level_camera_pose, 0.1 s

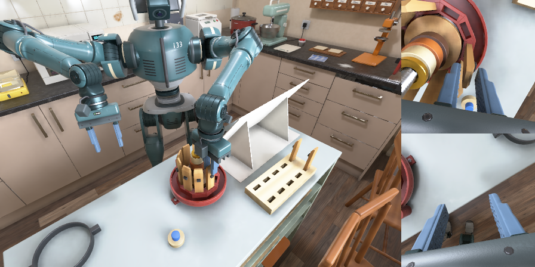R -289 414 467, 11 95 -29, -94 0 -35, 55. L 20 469 419, 0 100 -1, 64 -1 -77, 21. Base. Camera 617, -1 63 78, 100 2 0
R428603367511595471406500465055 L505617355500600499564499423021 B500500500

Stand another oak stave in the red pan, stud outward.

L507611355501600500560499420034
